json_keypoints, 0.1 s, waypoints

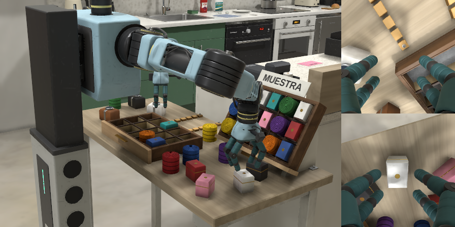R 331 -357 86, 0 0 -100, -97 24 0, 48, tips 19 -32 131, 19 31 131, -19 32 131, -19 -32 131. L 439 276 95, 0 -1 -100, -55 -83 1, 60, tips 19 38 131, 19 -38 131, -19 -38 131, -19 39 131. Base. Camera -554 -1282 662, 53 79 -32, 83 -55 1
{"right": {"points": [331.2, -357.2, 206.2, 363.6, -364.7, 86.1, 298.1, -348.5, 86.3], "thumb": [18.6, -32.4, 131.2], "index": [18.6, 31.4, 130.6], "middle": [-18.6, 31.8, 130.8], "ring": [-18.6, -32.0, 130.8]}, "left": {"points": [439.2, 277.1, 215.0, 416.4, 242.7, 95.4, 461.0, 309.5, 94.7], "thumb": [18.8, 38.5, 131.4], "index": [18.6, -38.0, 131.0], "middle": [-18.6, -38.0, 130.9], "ring": [-18.6, 38.7, 131.4]}, "base": [0.0, 0.0, 0.000]}

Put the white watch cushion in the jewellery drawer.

{"right": {"points": [331.0, -356.7, 206.2, 363.5, -364.7, 86.2, 298.4, -348.6, 86.2], "thumb": [18.6, -32.3, 131.2], "index": [18.6, 31.6, 130.6], "middle": [-18.6, 31.3, 130.8], "ring": [-18.6, -32.3, 130.9]}, "left": {"points": [458.0, 325.4, 214.2, 429.7, 295.9, 94.3, 485.8, 354.2, 94.0], "index": [18.6, -38.6, 131.0], "middle": [-18.6, -39.5, 130.9], "ring": [-18.6, 38.6, 131.4]}, "base": [0.6, -0.3, -0.001]}
